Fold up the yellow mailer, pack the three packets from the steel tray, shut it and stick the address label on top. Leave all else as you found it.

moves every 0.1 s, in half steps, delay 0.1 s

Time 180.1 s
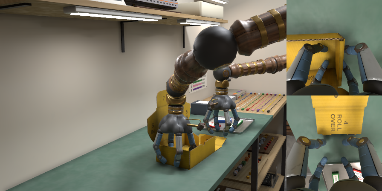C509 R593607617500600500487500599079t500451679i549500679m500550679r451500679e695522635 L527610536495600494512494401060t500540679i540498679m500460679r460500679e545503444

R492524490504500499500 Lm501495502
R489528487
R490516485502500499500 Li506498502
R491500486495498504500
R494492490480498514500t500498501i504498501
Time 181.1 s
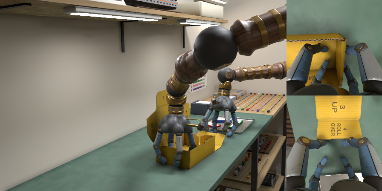C509 R589609613479594472485525596080t500450679i549501678m500550679r451500679e710534630 L527611536495600494513494401060t500540679i539499679m500461679r460500679e545503444

R482490475466500528500t500499500e525546465 Lm502494502
R480494469469500525500t500501500 Li508500503m502494502
R476494464470498522500
R470496460474500521500i503499501 Lm501494502
R468498456477500519500i502500501 Li508500503
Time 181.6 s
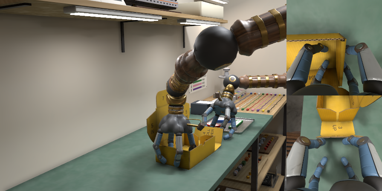C509 R583606605458573446476548584081t500450679i551497679m500550679r451500679e714546619 L527610536495600494513495401060t500540679i539499679m500460679r460500679e545503444

R470494456477500517500i501501501 Li508501503
R468486456473500519500e479530467
R468480456477500517500i500501500e479522472 Li509501503
R468476455487500511500i500502500e478512483
R468478456t500500499i500502500
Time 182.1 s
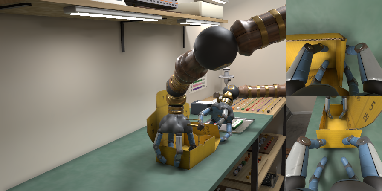C509 R574602593448552432466561572080t500450679i551498679m500550679r451500679e710554611 L526610536495600494513495401060t500540679i539499679m500460679r460500679e545503444

R472482459502500499500
R475488462i500502500
R476490466503500497500i499502500 Li509501503
R482492475505500496500t500500501
R491496488i499502500
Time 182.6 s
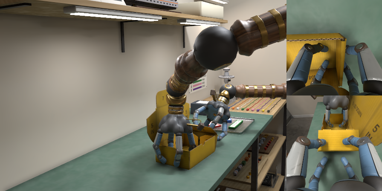C509 R566598583448552432466560572080t500450678i551499679m500550679r451500679e705553611 L526610536495600494513495401061t500540679i539499679m501460679r460500679e545503444

Ri499503500 Li510502503
Ri499503500 Lm500494502
hold
Rt500486500i509500501m500495502r505500502
hold
Rt500488499i510499500m500495501r513500496
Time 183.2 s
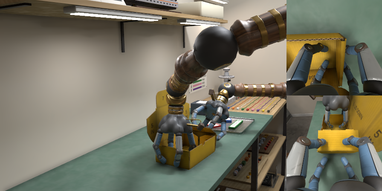C509 R566597583448553433467560573086t500443679i554499679m500548680r452500680e705553611 L526610536495600494513495401061t500540679i539499679m501460679r460500679e545503444

Ri509500500m500494501r513500496 Li510503503m499494502
Rt500498500i509501499m500494501r512500496
Ri509502499m500494501r512500495
Ri508503500m500494501r512500495 Lm499494501
Ri504503500m500494500r512500494
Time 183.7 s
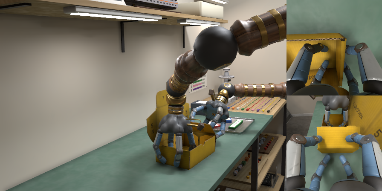C509 R566597583448553433467560573085t500435679i567499678m500540682r471500674e705553611 L526611536495600494513495401060t500540679i539499679m501460679r460500679e545503444

Ri497500500m500492499r511500494
Rt500501500i494498500m500491498r511500493 Li511503503m499496502
Rm500491498r511500493
Ri493498501m500492498r510500493
Ri492498501m500493499r510500493
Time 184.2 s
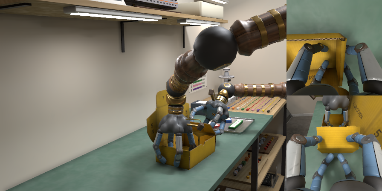C509 R566597583448553433467560573073t500436679i565499679m500528680r488500664e705553611 L526611536495600494513495401061t500540679i540500679m500459679r460501679e545503444

Ri492498501m500496499r510500492 Lm499497502
Rt500499500r509500492
Ri497501500r509500492 Lr501499500
R500500496i502503499r508500491 Li508502503m499497501
R492502490510500492500i505505498r508500491 Li507501503
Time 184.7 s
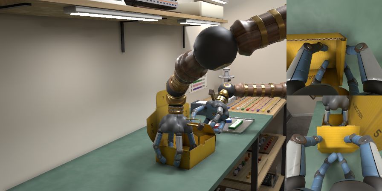C509 R566597583448553433467560573068t500435679i559497680m500523679r502500653e705553611 L527610536495600494513495401061t500540679i542501679m500459679r460501679e545503444

R481502484520500484500i505506498r508500491e463462538 Lr501499499
R478500483523500483500i507505498r507500490 L503510497498500501500i506501503m500498501
R483500483521500483500i506503500r507500491 Lr501499499
R485500484524500480500i506499502r506500490 Li505500503
R487502488533500475500i499495502r506500490
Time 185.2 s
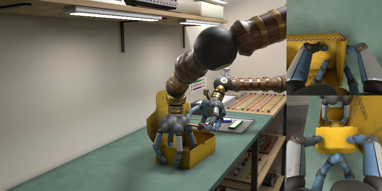C509 R562598579457571444475550583068t500435679i566503677m500523679r513500638e695543620 L527610536495600494513495401061t500540679i542501679m499459679r459500679e545503444

R489502489536500471500i495492502r506500490 Li505500503r502499500
R493506488536500471500i495492502r505500490e413432525 Lm501499501
R493508488536498471500i494495502r505500490 Lt500499500i504499503
R495508491536498471500i492501501r504500490
R495508491537500473500t500501500i491508499r504500491 Li504499502m502499500
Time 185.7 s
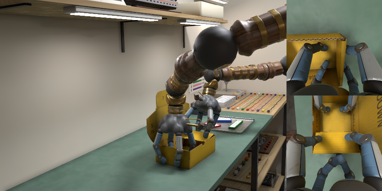C509 R560601578478593471484525595068t500435679i564492681m500523679r522500623e673527625 L527610536496600494513495401061t500540679i541501680m499459679r459500679e545503444

R497510493535500474500i495509498r504500492 Lr503499499
R497510493528500479500i502509498e420460475 Li503499502m502500500
R498510494520500484500i505508498r501500497 Li503499502r503499499
R499506498512500491500i507506499m501499500
Ri508501499m503498500 Li502499502m501501500
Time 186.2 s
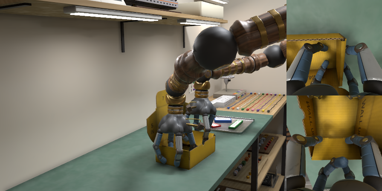C509 R559604577497600497487503599068t500436679i562504678m499523679r526500614e656518620 L527610536496600494513495401061t500540679i541500679m500459679r460500679e545503444

Rt500499500i508495501m504497500
Ri504491502m504497499 Lt500500499i502499501
Ri497491502m504497499 Li502499501
Rt500501500i493495501m503498498
Li501498501
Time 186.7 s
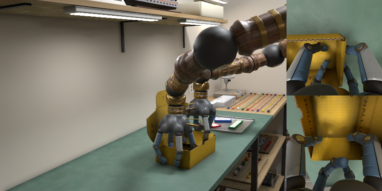C509 R559604577498600498487502599067t500435679i567495680m501521679r526500613e656518620 L527610536496600494513495401061t500540678i541501679m500460679r460500679e545503444

Lr503499498
Rt500513501i490506500m499502501 Li500498501
Rt500509503i493506501m498502501 Lt500500501
Rt500505502i495505501m498502501 Lt500499500i497499500m500503499r504500499
Rt500498501i501502501 Lt500496499i492499498m500508498r507500498
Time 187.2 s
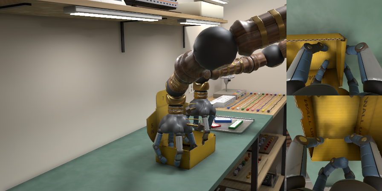C509 R559604577497600497487502599061t500443681i559499681m499523679r526500613e656518620 L527610536496600494513495401061t500540679i541500679m500460679r460500678e545503444

Rt500498501i502501501m501499500 Lt500496498i491500497m500508497r508500498
Rt500503500i498501500 Lt500497499i494500498m500505498
Rt500505500m502498499 Lt500499500i500501501m499500501r504499500
Rt500505500m503497499 L504502499i504501502m499497502r502499500
Ri499501500m504496498 Lt500501500m499496502r501499500
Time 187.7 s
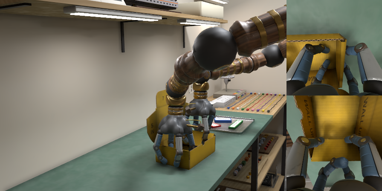C509 R559604577498600497487502599060t500444682i559499681m499523679r526500613e656518620 L527611536495600494513494401051t500537678i534500676m501467677r463501678e545503444

Ri497502500m505496498 Lt500501500r500499500
Ri497502500m505495497 Li504500502r499499500
Ri496502500 Lt500501501
hold
hold
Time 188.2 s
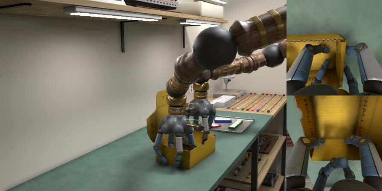C509 R559604577498600497487502599056t500446682i556501681m501522678r526500613e656518620 L527611536495600494513494401052t500539679i534500677m500467677r462501678e545503444

Rt500503500m498501501 Lt500501500i507500502m500492502r498499500
R502500499502500499500m497501501 Li509500503m500490503r498499501
R502504499503500497500t500503500m496501501 Li510500504m499489503r498499501
R502508499505500496500t500504500 Li510500504m499489503
R502510499505500496500m501500500 Li510500504m499490503
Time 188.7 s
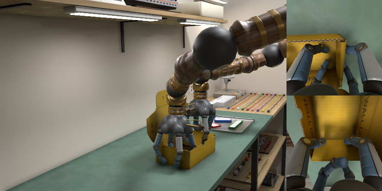C509 R559604577499600499487501599054t500449682i555502681m498523679r526500613e654518619 L527611536495600494513494401057t500540679i536500677m500463677r460500679e545503444

R502510499505500496500i498501500 Li511501503m499491503
R500510500505500496500m502499499 Li511501503m500492503
R501512502r500500504 Li511501503m500492503
R503510501504500499500r499500507 Li510501503
R503510501502500499500m501500500r498500509 Li509501503m500493503
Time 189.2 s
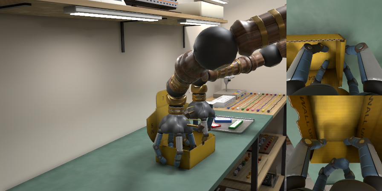C509 R559606577502600503487498599051t500452682i553503681m499522679r527500609e652517617 L527611536495600494513495401060t500540679i539500678m500460678r460500679e545503444

Rr496501511 Li509501503
Li509501504m500493503
Rt500509502i491497500
Rt500507502i495497501r496500511 Li508501504m500493503r501500500
Ri495498501m501500500
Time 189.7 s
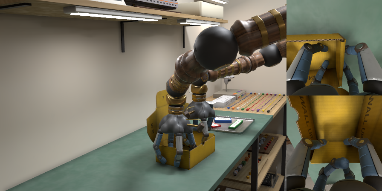C509 R559606577502600503487497599048t500455684i549501681m500523679r527500611e651517617 L527610536495600494513495401061t500540679i540500679m500460679r460500679e545503444

Ri494500501m502499500r496499511
hold
Ri494500501
R503510501i494500501m502499500
Lm500494502
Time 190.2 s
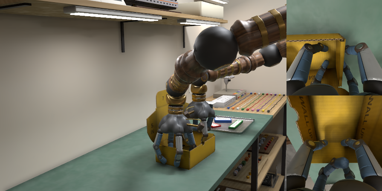C509 R559606577502600503487497599046t500457684i543500683m500522679r527500611e651517617 L527610536495600494513495401061t500540679i540500679m500460679r461500679e545503444

hold
Rt500503500i494500500m500500499r498501502
Rt500504501i494501501r498501503
Rt500504501r498502505 Li508501503
Ri496501500r497502508 Lm500495502
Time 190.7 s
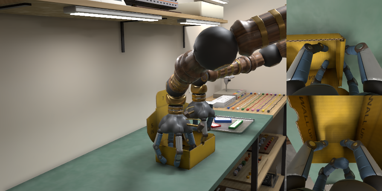C509 R559606577502600503487497599043t500460685i540500686m500523679r526500610e651517617 L527610536495600494513495401061t500540679i540500679m500460679r461500679e545503444

Ri497501499m501499499r497502510
R503512503t500501500i498502499m502498499r496501511
R503516503501500497500
R503520503
R503524503501500497500m501498500r499499504 Li508501502
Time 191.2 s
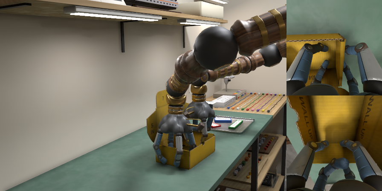C509 R559606577503600504487496599042t500461686i539501686m500523679r527500610e651517616 L527610536495600494513495401061t500540679i540500679m500460679r461500679e545503444

R503528503503500497500m501497501r499499507 Lm501495501
R503530503i497501500m501497501r498499508 Lm501496501
R501530502t500501500r496499511
R501530502i496500500m500499499r496500511
Rm499502499r497501511
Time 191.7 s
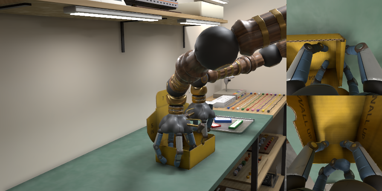C509 R559607577503600506487495599039t500462686i538501686m500521680r528499605e650517616 L527610536495600494513495401061t500540679i540500679m500460679r460500679e545503444

hold
hold
R503516501m501500500r497502511
R501510502r497503511
R501506504496500501500r497503511 Li507500503m501496502
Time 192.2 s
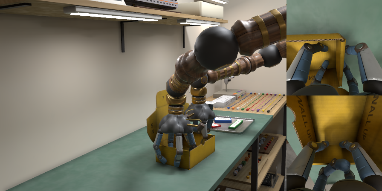C509 R559608577504600506487495599041t500463686i535501685m499523679r528500606e650518615 L527611536495600494513495401061t500540679i541500679m500460679r461500679e545503444

R502502506m502498499r497504511e504498505
Rm503496499r497504511
Ri498501500m504495498 Li506500503
R503506503i497501500m505494497r497502511 Lm501497501
Ri496501500m506493496r497500511
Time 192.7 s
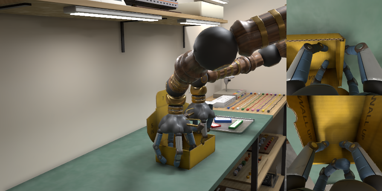C509 R559607577503600505487496599041t500463686i535501686m499523680r528501609e650517616 L527610536495600494513495401061t500540679i541500679m500460679r461500679e545503444

hold
hold
Li506500502
hold
Rt500512498i489499497m499500500r496499506 Li505500502
Lm501497501
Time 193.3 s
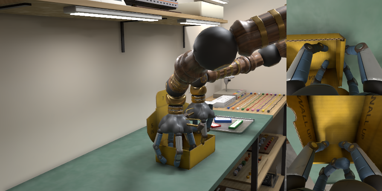C509 R559607577503600505487496599040t500463686i533501686m500522679r528500610e650517616 L527610536495600494513495401061t500540679i540500679m500460679r461500679e545503444

Rt500512498
Rt500513497m501500500r496499508
Rt500513497m503500500r497499511
Rt500514496m504500500
Rt500518493i497500499m505499500
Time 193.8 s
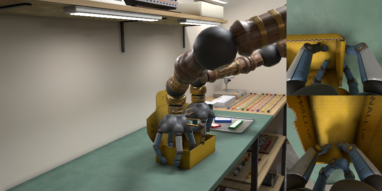C509 R559607577503600504487497599026t500478684i524499684m499523679r527500609e650517616 L527610536495600494513495401061t500540679i540500679m500460679r461500679e545503444

Rt500513494m501499499r498500504 Lm501498501
Rt500519489m501497498r497500506 Li504500503
Rt500521488m501495498r496500509
Rt500523486m502492497
Rt500523485m502490496r496499511 Li505500502
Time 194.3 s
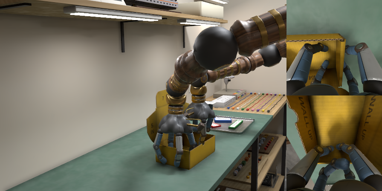C509 R559607576503600504487497599018t500487680i522499683m499525680r527500609e650517616 L527610536495600494513495401061t500540679i540500679m500459679r460500679e545503444

Rt500521485m503489495
Rt500518488m504488495 Lm501499501
R505510507
R505516507502500499500
R505520507 Lm501499500
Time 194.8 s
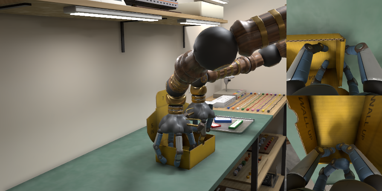C509 R559607576503600504487496599012t500492678i522499683m499524680r527500609e650517616 L527610536495600494513495401061t500540679i540500679m500460679r460500679e545503444

R504526505504500499500
R504530505503500497500t500498501m501499499r498500505
R505532507503500497500t500496503m502498499r497500510 Lm501500500
R505536507t500495503m503497498r496499511
R504536505t500497502m504496498r497500511
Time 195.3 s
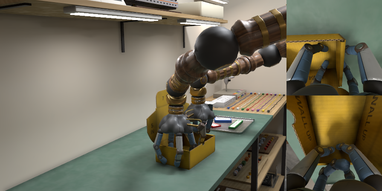C509 R559608577504600506487494599016t500488680i522499683m499523679r528499605e649517615 L527610536495600494513495401061t500540679i539500679m500459679r460500679e546503444

R503538503501500497500t500501500m504496498r497500511
R503540503t500504498m504496498r497501511
R501544502t500508496m504497499r497502511 Lm501501500r500500499
R501548504
R501550504t500504497m499500501r497500511
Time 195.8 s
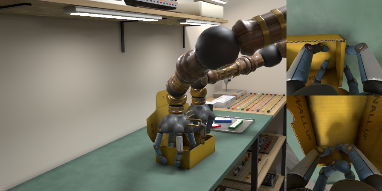C509 R559609577504600507488494599015t500488680i522499683m501523679r527500601e649518614 L527610536495600494513495401061t500540679i539499679m500460679r460500679e546503445

R501554504500498496500t500506496m498500501r497500511 Li507501501
R500554504t500507495m497499501r497500511 Li507501502
Rt500508495m499498500r498500511
R502552506t500509495m500496498 Li507501502
Rt500510496m503496497r498499511
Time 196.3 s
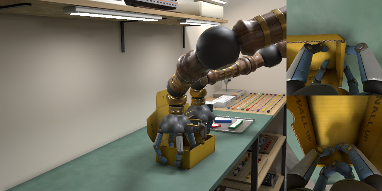C509 R559609576504600507487494599014t500489679i522499683m498523680r527500596e648518614 L527611536495600494513495401060t500540679i539500678m501460679r460500679e546503445

Lm500500501
Rt500492500i506501500m500506500r498500511
Rt500492501r498499511 Li507501503
Rt500490501m499506500 Lm499499501
Rt500490502i506500500m499507501r498501511
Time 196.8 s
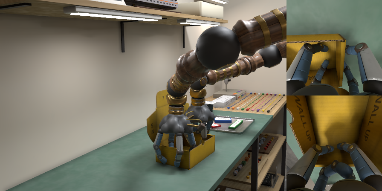C509 R559609577505600507487494599026t500482680i527500683m498527679r528499592e648518614 L527611536495600494513495401059t500540679i540500678m501461679r460500679e546503445

Rt500490501i506500500m500506501r498502511
Rt500490501m500504501r499503511
Rt500491500i506500500r499503511 Lm499498501r500499501
Rt500493499r499503511 Li508501503
Rt500497498i506498500r499503511
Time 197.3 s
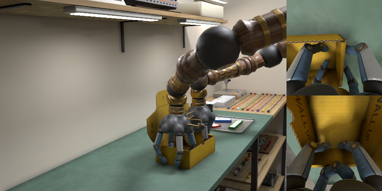C509 R560610576505600507487493599046t500467680i532501682m498533680r528500589e648518614 L527610536495600494513495401060t500540679i539500679m501461679r460500679e546503445

Ri506498499r499502511 Lm498498501r501500500
Ri506498499 Lm498498500
Ri501501499r499499511 Lr501500499
Rt500500499i498501498
R495538504t500501499i497501498r499499511
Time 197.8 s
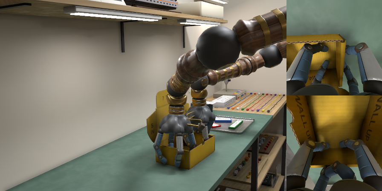C509 R560610577504600508487493599046t500467679i537500680m498533680r528499588e649518614 L527610536495600494513495401061t500540679i540500679m499460679r460500679e546503445

R496526501497500499500t500501500r499500511e498504494
R496512501496500501500t500499501r499501511e501500502 Lm500499501
R498498501496502501500t500499501r499502511
R501476502494502502500r499503510 Lm500498501
R505444502491500504500r499503510 Lm500498501
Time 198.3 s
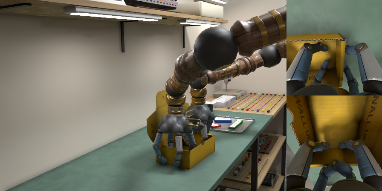C509 R558607577503600504487496599046t500467679i535500679m498533680r527501599e651518616 L526611536496600494513495401060t500540679i542501679m500461679r460500679e545503444

R507416502491500505500m501501500r498501511e513470529 Li505499503
R504406500t500499500m502501499r498499510e501456525
R504426499m502501499r499498508
R502466499t500499500m501501499 Li505499502
Li505499502
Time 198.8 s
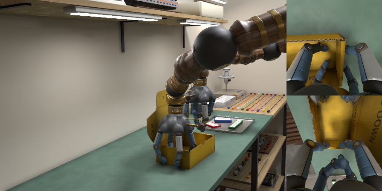C509 R559588577500600500487500599048t500466679i535500679m500534679r526500612e653510623 L527610536495600494513494401061t500540679i541501679m499460679r460500679e545503444

Rm500501500
hold
Li504498502
hold
R503502501 Lm501499500
Lr500499500
hold
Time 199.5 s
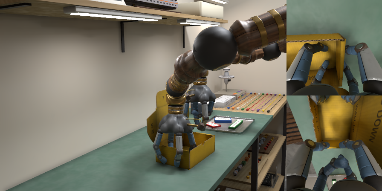C509 R559589577500600500487500599049t500466679i535500679m500534679r526500613e653510622 L527610536496600494513494401061t500540679i540500679m499460679r460500679e545503444

Li504498502
Lm502499500
R502500499500496500500t500499500i501500500m500501500r487500530 L501504497501500502500
R506496500499478503500t500493500i506500500m500507500r441500562 L500476494509498495500
R511492500499458503500t500488500i512500500m500512500r439500556 L498442488518496487500i503498501m500501500e495488446
R515488501499450503500t500487500i513500500m500514500r448500532 L497416486515496490500i498501499m499501500e491470448
R515486501499448503500r466500511 L500408483509500495500i496501498r500501500e490462463
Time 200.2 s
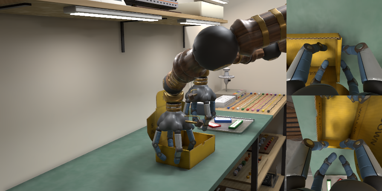C509 R560588578499600500466500594066t500457679i543500679m500542679r475500672e655508625 L526602535502600502514502401061t500540679i544498681m501459679r460499679e544499434

R513488501497448503500i505500500 L501412474e492462462
R513488501497448503500 L500422460i498501499e494464457
R514490503499448503500 L500446444e499470447
R515488505499456503500 L500468434
R533478519498486501500 L499476430
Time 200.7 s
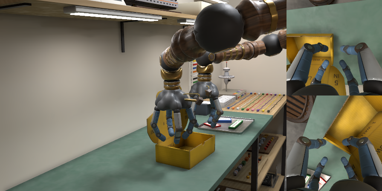C509 R564585578497600497425500566080t500451679i550500679m500550679r451500678e659504629 L526583524503600505514504401061t500540679i540500679m500460679r460500679e543490418

R553468538499516498500e546490532 L499476430
R561466547501528497500e553488533 L501476431
R562468551501530497500e554490531 L501478435
R559476570501526497500e563492531 L495482438
R555486593499520498500e570492531 L488488440
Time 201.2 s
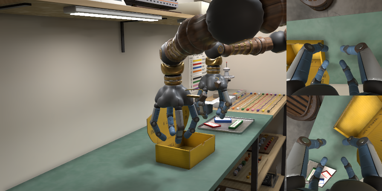C509 R578577590497600498436500577080t500451679i550500679m500550679r451500678e676501639 L525577505503600505514504401061t500540679i540500679m500460679r460500679e547486400

R552490602499518498500e571490529 L487488443
R552488602501518497500e567490524 L488488447
R552488602501518497500e563490519 L493492466
R552488602501518497500e562490517
R552488602501518497500e559490514
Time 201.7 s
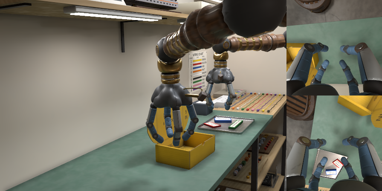C509 R592573618498600498451500587080t500451679i550500679m500550679r451500678e697498646 L522574492503600505514504401061t500540679i540500679m500460679r460500679e551484391

R552490602501518497500e556490511
R552488602502518499500e553486510
R551488600502518499500e548486507
R551488600502518499500e541488506
R551488600501518497500e534488504
